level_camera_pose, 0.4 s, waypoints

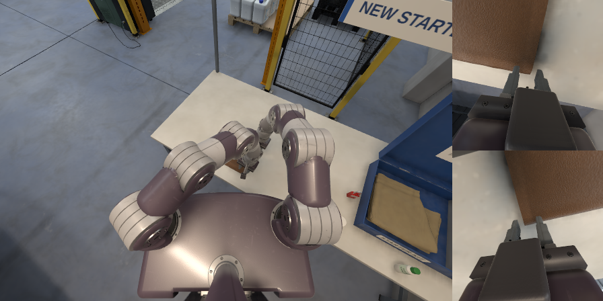R 168 903 489, -9 100 1, -85 -8 52, 36. L 97 906 367, -9 99 5, 85 10 -52, 35. Base. Head 0 62. Camera 1749, 0 88 47, 100 0 0
R542726372491600501415492552036 L524727342491599505585510448035 B500500500 E500500

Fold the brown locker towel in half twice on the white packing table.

R542732372488599506415487551036 L525733342488599508584514448035
